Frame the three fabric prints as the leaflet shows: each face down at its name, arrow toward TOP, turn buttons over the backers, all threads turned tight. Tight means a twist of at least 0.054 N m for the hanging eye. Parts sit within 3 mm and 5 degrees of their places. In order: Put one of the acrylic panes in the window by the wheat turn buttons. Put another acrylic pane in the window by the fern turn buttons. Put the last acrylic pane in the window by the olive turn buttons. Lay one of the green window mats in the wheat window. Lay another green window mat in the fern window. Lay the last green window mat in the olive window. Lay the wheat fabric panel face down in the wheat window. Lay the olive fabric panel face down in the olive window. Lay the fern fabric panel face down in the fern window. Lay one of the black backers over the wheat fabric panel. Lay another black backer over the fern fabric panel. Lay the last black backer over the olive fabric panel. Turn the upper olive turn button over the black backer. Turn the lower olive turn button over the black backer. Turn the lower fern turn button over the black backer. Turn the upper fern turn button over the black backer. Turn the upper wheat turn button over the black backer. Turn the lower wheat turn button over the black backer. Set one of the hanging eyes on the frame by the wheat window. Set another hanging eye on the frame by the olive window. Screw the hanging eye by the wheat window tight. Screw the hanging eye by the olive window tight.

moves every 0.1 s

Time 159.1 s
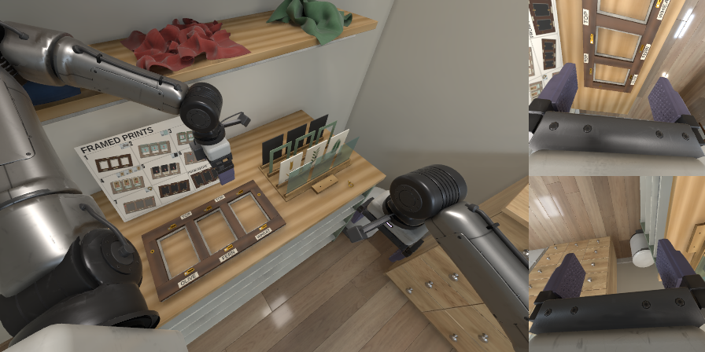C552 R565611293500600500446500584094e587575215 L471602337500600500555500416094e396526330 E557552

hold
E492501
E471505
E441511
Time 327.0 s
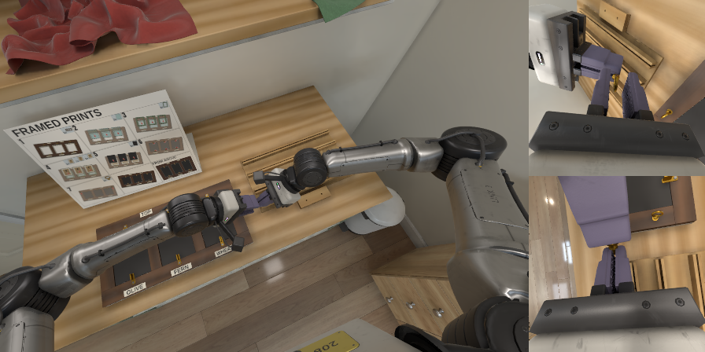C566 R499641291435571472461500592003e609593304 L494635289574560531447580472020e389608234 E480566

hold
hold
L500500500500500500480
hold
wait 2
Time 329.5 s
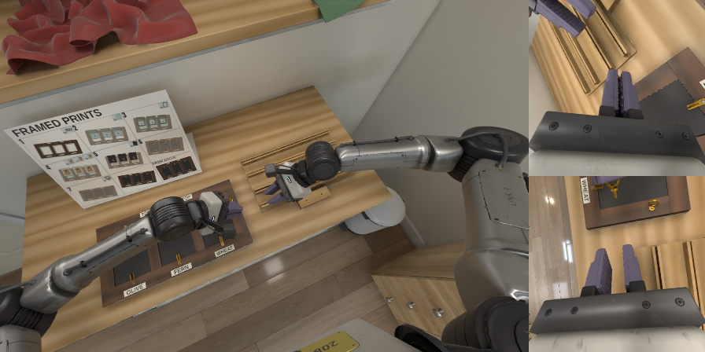C566 R506638294435571472461500592019e616590301 L481638286566569530473560424003e385609226 E480566

L461507491464466495500
L461506491466464495500e484491478
L460506490467463496500
L460506490467462496500
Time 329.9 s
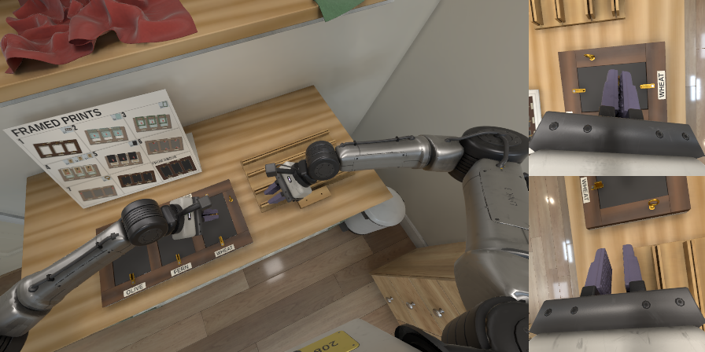C566 R506638294435571472461500592019e616590301 L464640282556578526524514404003e378605216 E480566

L461507491469461496500
L461507491471459498500
L461507490472458499500
L461506490473458499500
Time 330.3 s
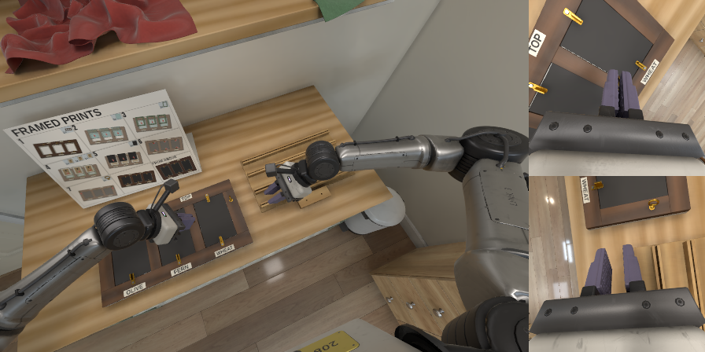C566 R506638294435571472461500592019e616590301 L447643278545587521575476439003e373602207 E480566

L460506491474457499500
L460506491476456500500
L461507491478455500500
L461506490480455501500e493488483
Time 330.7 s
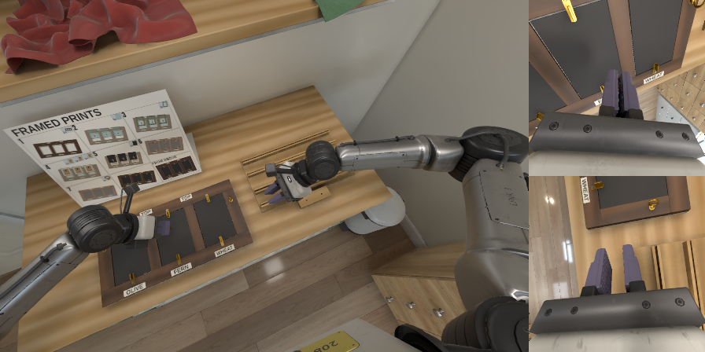C566 R506638294435571472461500592019e616590301 L430646274533593516593465508003e370598199 E480566

L460506490481454502500e494487485
L460506491482453503500
L461506491484452503500
L461506490486452504500
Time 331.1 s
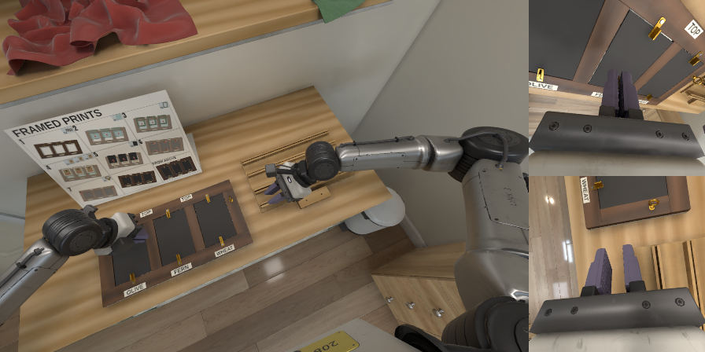C566 R506638294435571472461500592019e616590301 L412648270521597510564479574003e368594193 E480566

L460506490487452505500
L460505491489452505500
R500500500 L460505491491452506500
L460506490492453507500
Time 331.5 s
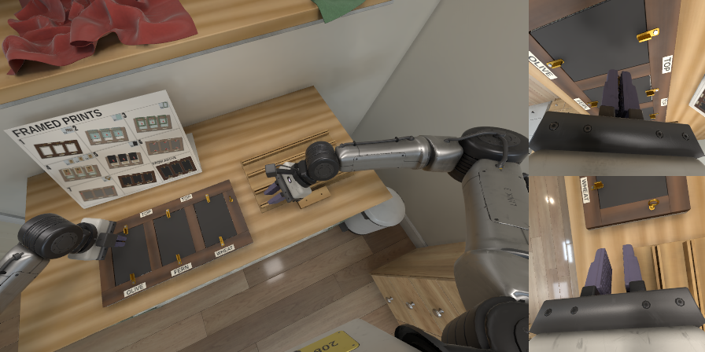C566 R506638294435571472461500592019e616590301 L395651266507600504500496600003e367591187 E480566

L459507490494459506500
L457509490496470505500
L462510491497482503500e498493493
L473509493
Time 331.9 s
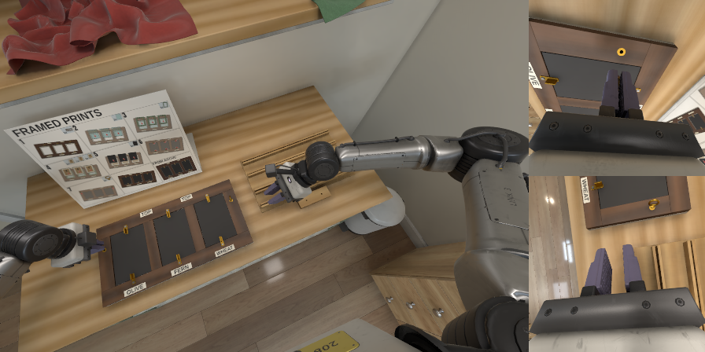C566 R506638294435571472461500592019e616590301 L378655262501600500461500592003e366589184 E480566

L484506497500498501500
hold
L499501499
hold
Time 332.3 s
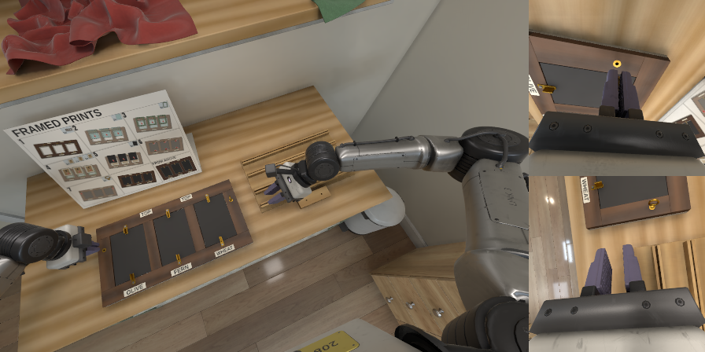C566 R506638294435571472461500592019e616590301 L375656261500600500461500592003e366588183 E480566

hold
L501505500
L501511501
L501513501
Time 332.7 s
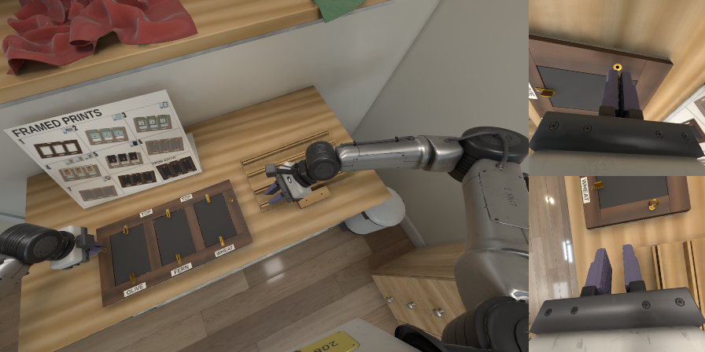C566 R506638294435571472461500592019e616590301 L376659261500600500461500592003e366589183 E480566

L500512500
L500510500
L500508500
L500506500
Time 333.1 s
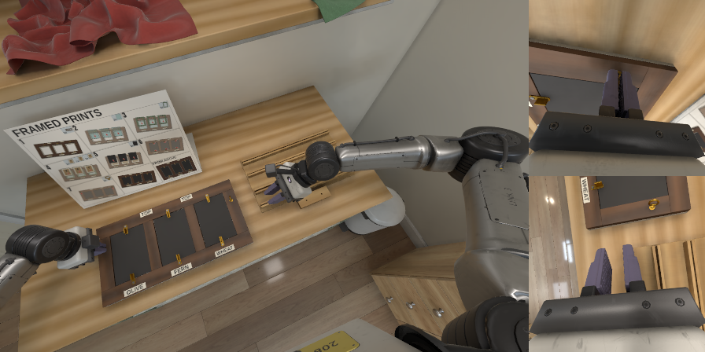C566 R506638294435571472461500592019e616590301 L375663261500600500461500592003e367591184 E480566

L500504500
L501503500
hold
hold
R497502501504496499506
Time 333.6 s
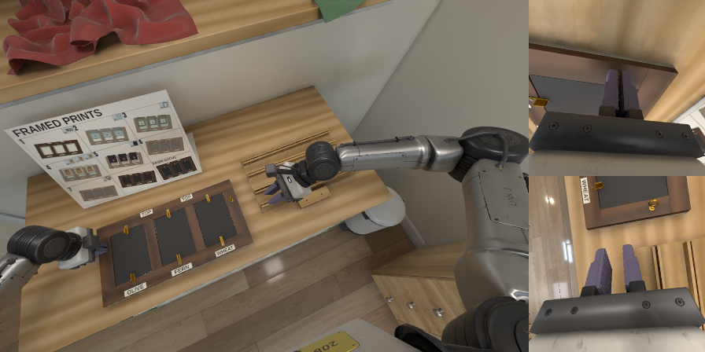C566 R506638294435571472461500592019e616590301 L376663261500600500461500592003e367591184 E480566

R492505502509492497500
R485508504516485495500
R480511505522478492500e461495522
R475513505525472490500
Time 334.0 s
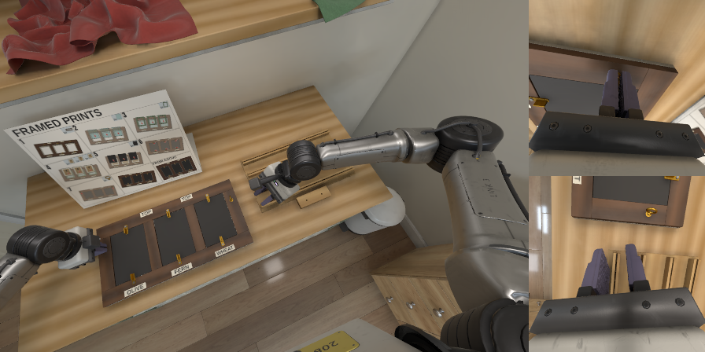C566 R498642296449583477437482576025e605590307 L376663261500600500461500592003e367591184 E480566

R474513506525469489500
R473514507523466487500
R473514507521465486500
R473513507519464485500e435485512
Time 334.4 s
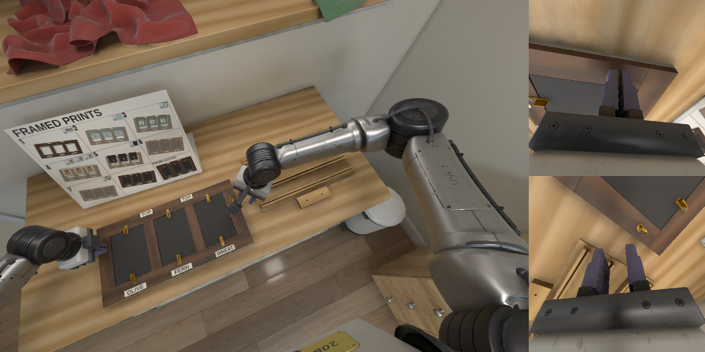C566 R486648299475596488406479527025e580586316 L376663261500600500461500592003e367591184 E480566

R473513507516464485500e435484507
R473512507512468486500
R475511506509475488500
R481508504505484492500
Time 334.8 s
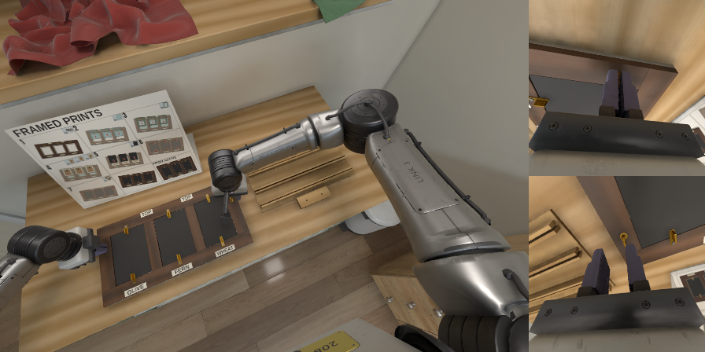C566 R475654302498600499402498483025e555582317 L376663261500600500461500592003e367592184 E480566

R487505502503492496500
R495503501501497499500
hold
hold
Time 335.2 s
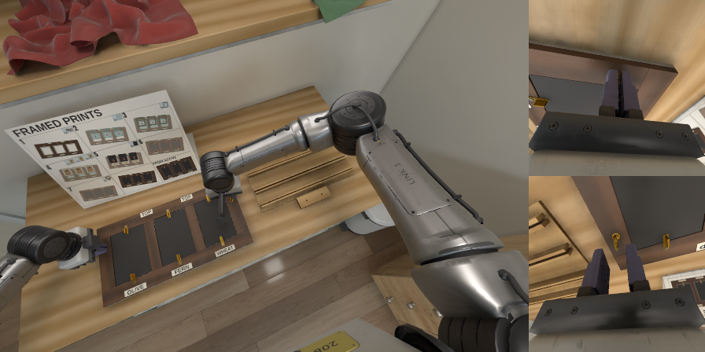C566 R473655302500600500402500478025e549582316 L376663261500600500461500592003e367592184 E480566

hold
R501506500500497500500
R501512500500494500500
R502516499500494500500
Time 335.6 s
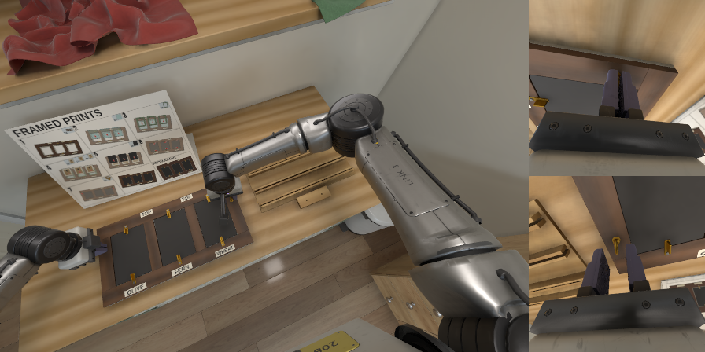C566 R473658302500600500404500473025e549584316 L376663261500600500461500592003e367592184 E480566

R502517499500496500500
R501515500
R500511500500499500500
hold
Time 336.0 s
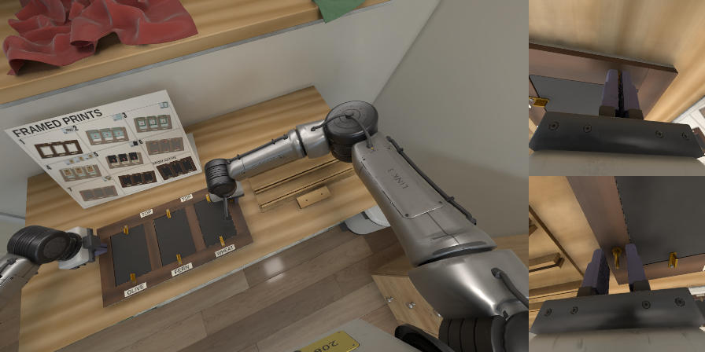C566 R473664302500600500405500470025e548587315 L376663261500600500461500592003e367592184 E480566

hold
R501500501500500500476
hold
hold
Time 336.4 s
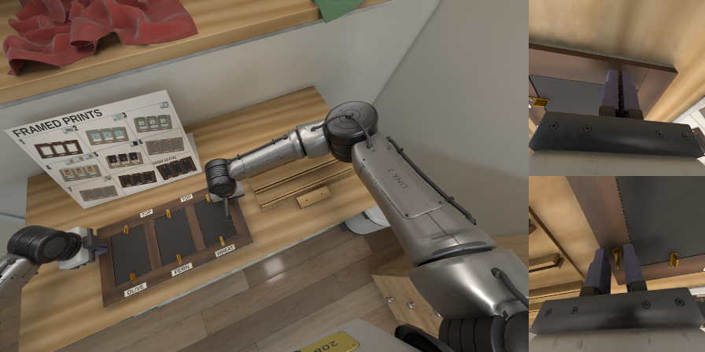C566 R473664302500600500405500470016e548588314 L376663261500600500461500592003e367592184 E480566

hold
hold
hold
hold
hold
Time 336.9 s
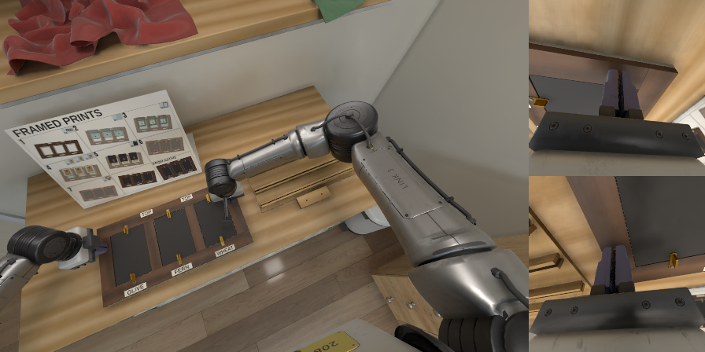C566 R473664302500600500405500470003e548588314 L376663261500600500461500592003e367592184 E480566

R501500500500506500500 L501502500500524500500
R501500500500513500500e498500500 L501502500500548500500
R501500500500515500500 L501502500500558500500
R501500500500515500500 L501502500500559500500
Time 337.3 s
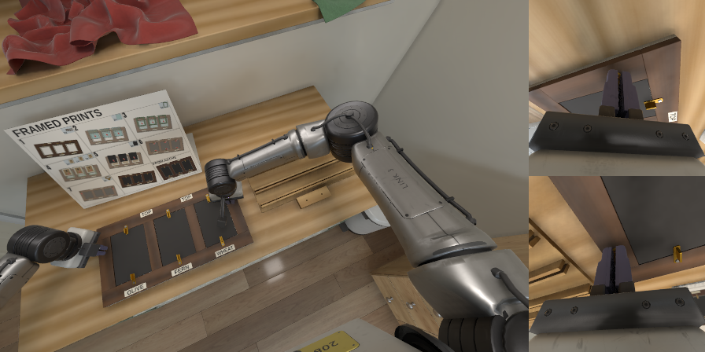C566 R473664302500600500401500487003e548588314 L376663261500600500526500597003e367591184 E480566

R501500500500515500500 L501502500500558500500
R501500500500515500500 L501502500500558500500e499496503
R501500500500515500500 L501502500500559500500
R501500500500515500500 L501502500500559500500
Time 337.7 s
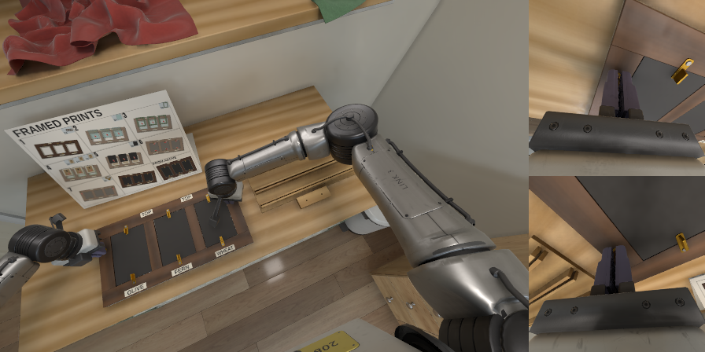C566 R473664302500600500400500509003e549589314 L376663261500600500590500543003e366590185 E480566

R501500500500515500500 L501502500500558500500
R501500500500515499500 L501502499500558500500
R501500500500515499500 L501502499500559500500
R501500500500515500500e500501500 L500502499500558500500
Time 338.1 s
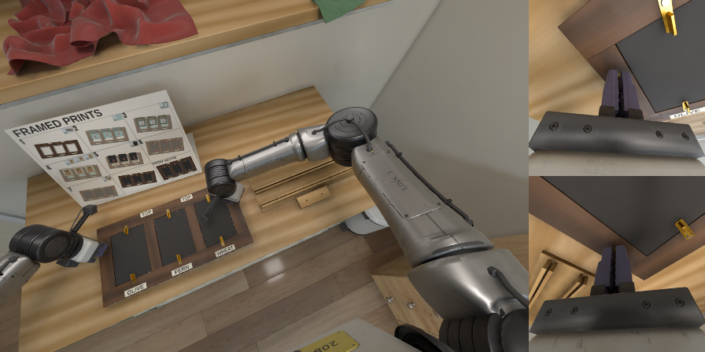C566 R473664302500600500405500532003e549591314 L376663261500600500592500460003e366589185 E480566

R501500500500515500500 L500502499500558500500e498494502
R501500500500515500500 L500502499500558500500
R501500500500515500500 L500502499500558500500
R501500500500515500500 L500502499500558500500
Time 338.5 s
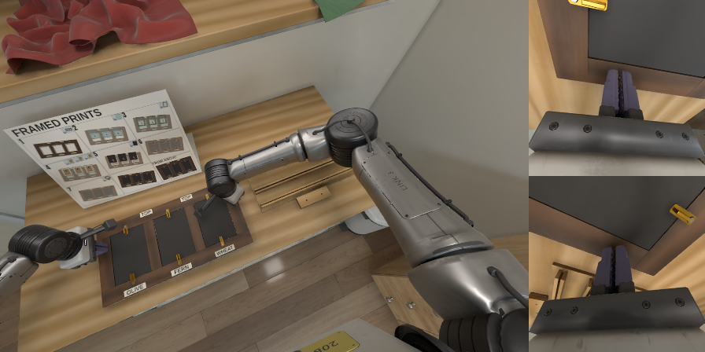C566 R473663302500600500415500552003e550591314 L376663261500600500530500405003e366587186 E480566

R501500500500515500500 L500502499500559500500
R501500500500514500500 L500502499500558500500
R501500500500515500500e500500500 L499502499500558500500
R501500500500515500500 L499502500500558500500
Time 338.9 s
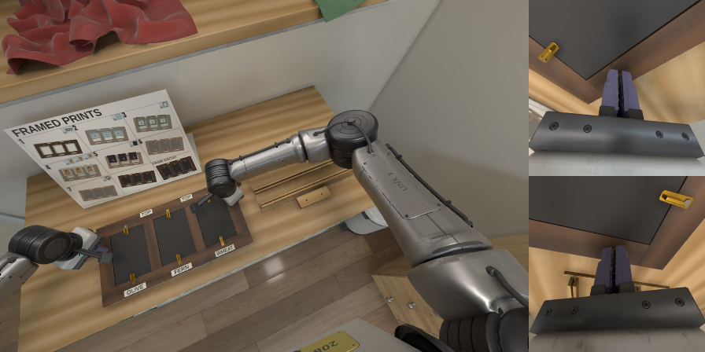C566 R473663302500600500429500570003e550593313 L376663261500600500447500415003e365586186 E480566

R501500500500515500500 L499502500500558500500
R501500500500515500500 L499502500500559500500
R501500500500515499500 L499502500500559500500
R501500500500513499527 L499502500500554500527e499496503
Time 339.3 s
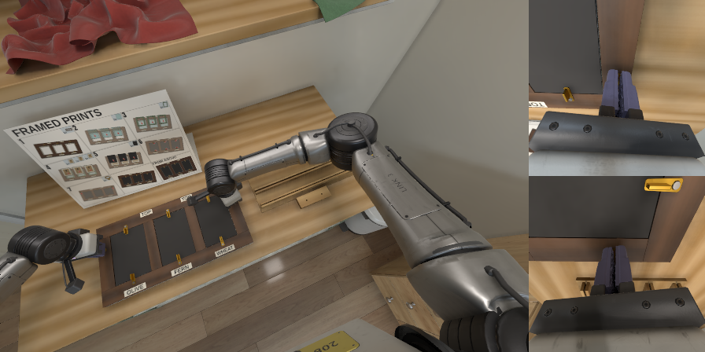C566 R473663302500600500446500584003e551594313 L376663261500600500401500484003e365586186 E480566

R501500500500508500500 L500502500500534500500
L500502500500513500500
hold
hold
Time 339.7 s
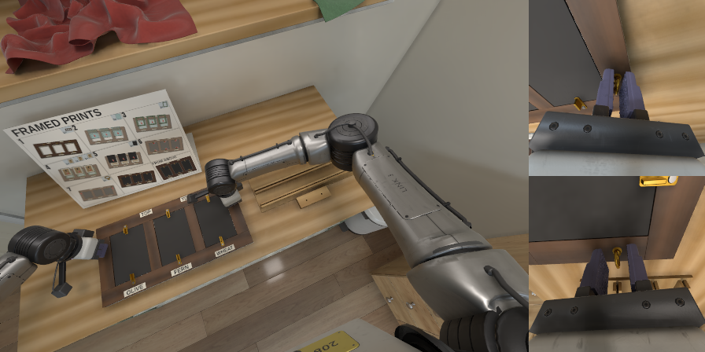C566 R473663302500600500450500587030e551595313 L376664261500600500400500505016e365584187 E480566

hold
hold
hold
R500500500500496500500 L500500500500496500500
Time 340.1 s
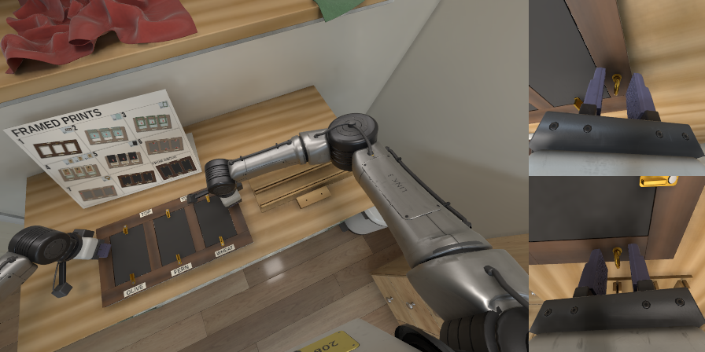C566 R473663302500600500449500586030e551595313 L376664261500600500400500504030e365584187 E480566

R500500500500477500500e498493502 L500500500500477500500
R500500500500456500500 L500500500500456500500
R500500500500446500500 L500500501500446500500
R500500500500444500500e495486503 L501500501499444500500
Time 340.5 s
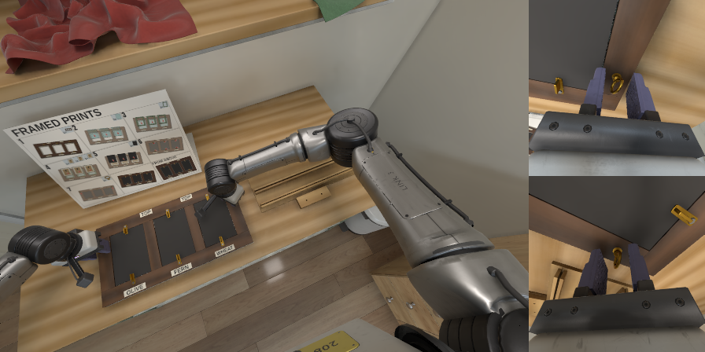C566 R473663302500600500408500539030e550591314 L376664261500600500418500443030e365585186 E480566

R500500500500444500500 L501500500499444500500
R500499501500444500500 L500500501500443500500
R500500500500443500500 L500501500500443500500
R500500499500443500500e496488502 L500500500500444500500
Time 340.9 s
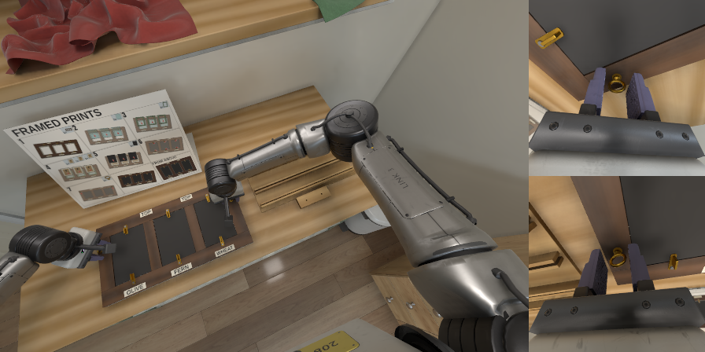C566 R473664302500600500410500457030e548587315 L376664261500600500488500401030e366587186 E480566

R500500500500444500500 L500500500500444500500
R499500500500444500500 L500500501500443501500
R500500500500444500500e495491501 L500500500499444500500e500500501
R501500500500444500500 L500500500500444500500
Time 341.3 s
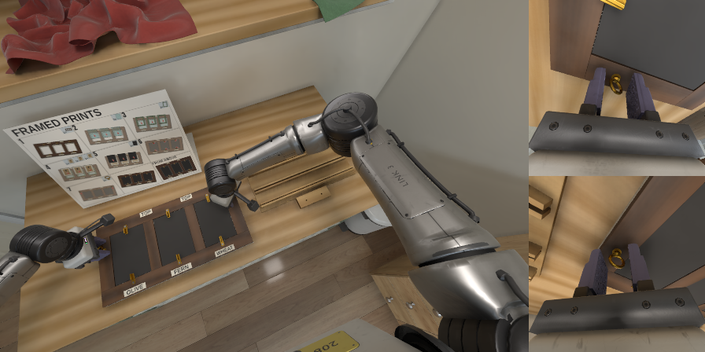C566 R473663302500600500472500404030e546583315 L376664261500600500565500424030e366588186 E480566

R500500501500443500500 L499499501500444500500
R500500500500443500500e494493500 L500500500500443500500
R500500499500444500500 L500501500499443500500
R500500500500444500500 L500500500500443500500
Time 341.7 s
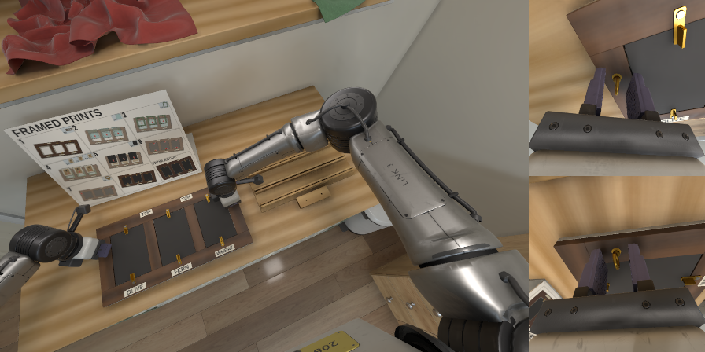C566 R473664302500600500553500415030e544580315 L376664262500600500600500499030e366589186 E480566

R500500500500443500500e495493500 L500500500500444500500
R500500500500443500500 L499500499500444500500
R500500500500444500500 L499500500499444500500
R500500500500444500500e496493500 L500500500499443500500e500500500
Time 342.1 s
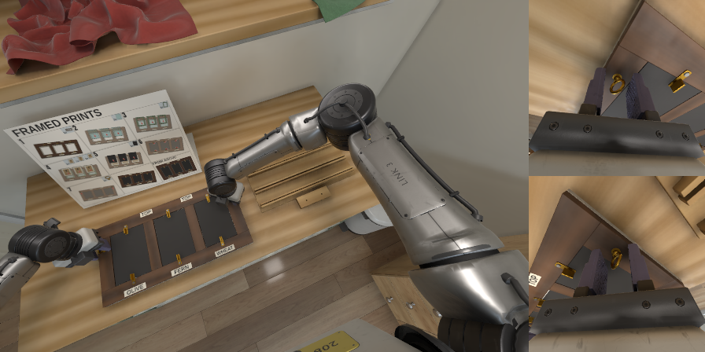C566 R473664302500600500598500482030e543577315 L376664261501600500568500574030e366590185 E480566

R500499500500444501500 L500500500500444500500
R499499500500443501500 L499500500500444501500
R500500500500443500500e497493500 L500500499500443500500
R500500500500444500500 L501500499500443500500
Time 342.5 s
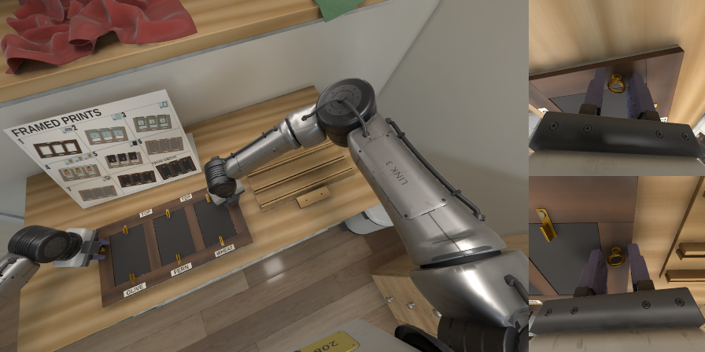C566 R473663302500600500578500562030e541574315 L376664261501600500490500599030e367591184 E480566

R500500501500444500500 L500500500500444500500
R500501500500443500500e496497499 L500500500500444500500
R501500500500444500500 L501500499500444500500
R500500500500448500500 L500500499499447500500
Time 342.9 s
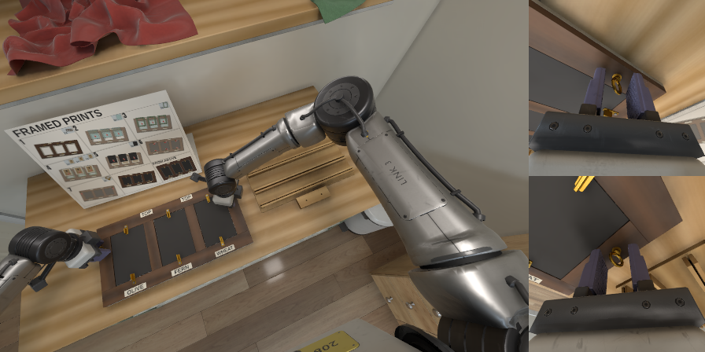C566 R473664302500600500507500600030e540573315 L376664261500600500420500560030e367593183 E480566

R500500500500467500500 L500500500500467500500
R500500500500487500500 L500500501500488500500
hold
hold
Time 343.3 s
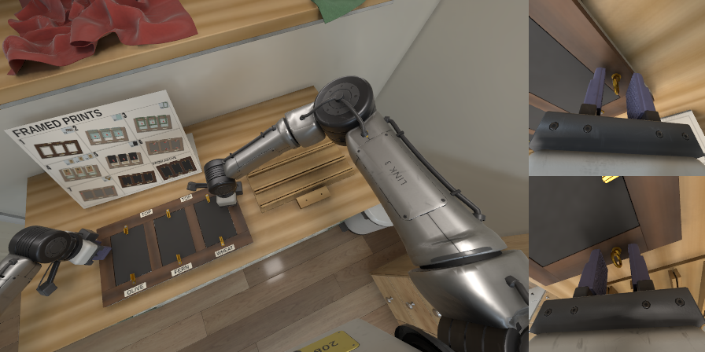C566 R473664302500600500486500599030e540573315 L376664261501600500409500542030e367594183 E480566

R500500500500501500470 L501500500500500500470
hold
hold
hold
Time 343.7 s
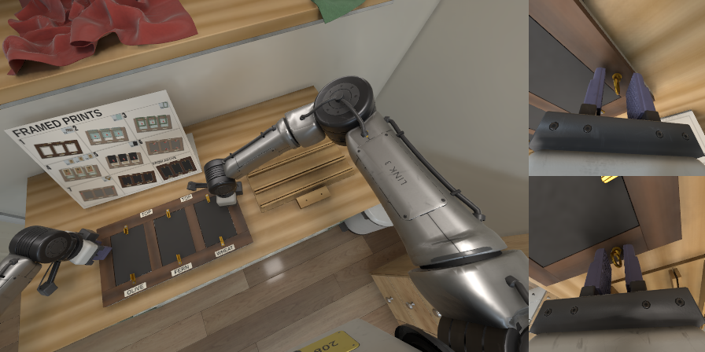C566 R473664302500600500487500599015e540573315 L376664261501600500409500542028e368594183 E480566

hold
hold
hold
hold
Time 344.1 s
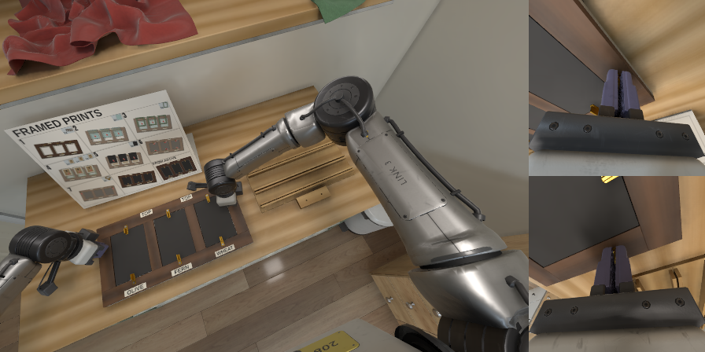C566 R473664302500600500487500599004e540573315 L376664261500600500409500542003e368594183 E480566

R500500500500504500500e499498500 L500500500500504500500
R500500500500523500500e499498500 L500500500500524500500
R500500500500544500500 L500500500500545500500
R500500500500554500500 L499500500500554500500e498494502
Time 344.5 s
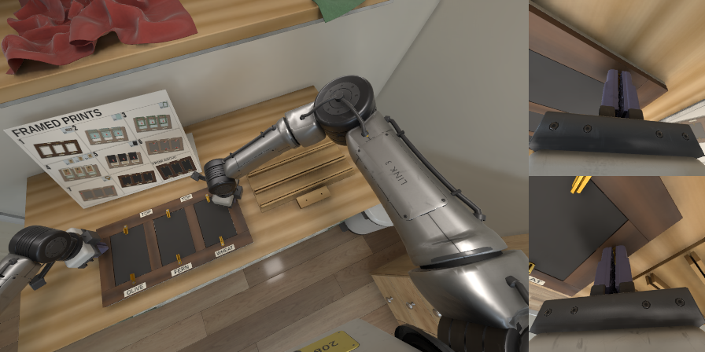C566 R473663302500600500531500595003e540573315 L376664261500600500437500577003e367593184 E480566

R500500500500556500500 L499500500500556500500
R500500500500556500500e501504500 L499500500500556500500
R500500500500556500500 L500500500500556500500
R500500501500557500500 L500500500500556500500
